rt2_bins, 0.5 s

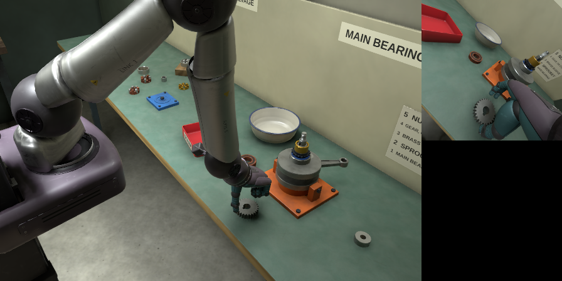R 421 -173 41, 0 0 -100, 99 10 0, 68, tips 15 5 124, 24 88 125, 6 88 125, -10 40 66, -21 39 60. Base. Camera -71 -602 692, 53 62 -58, 75 -66 -1

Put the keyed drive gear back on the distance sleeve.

0 128 128 111 128 128 128 94 128 134 128 128 126 128 128 126 128 128 128 128 128 128 128 128 128 128
